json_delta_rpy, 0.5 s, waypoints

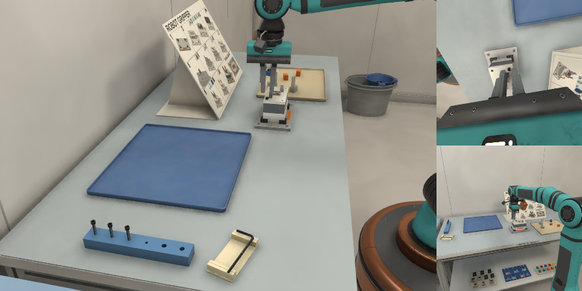R 590 224 108, 0 1 -100, 95 30 0, 12. Camera 254 1189 495, 39 -78 -48, -90 -44 -2

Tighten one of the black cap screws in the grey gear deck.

{"arm": {"position": {"x": 0.0, "y": -0.7, "z": -0.2}, "rotation": {"roll": -0.4, "pitch": -0.3, "yaw": 67.7}}}
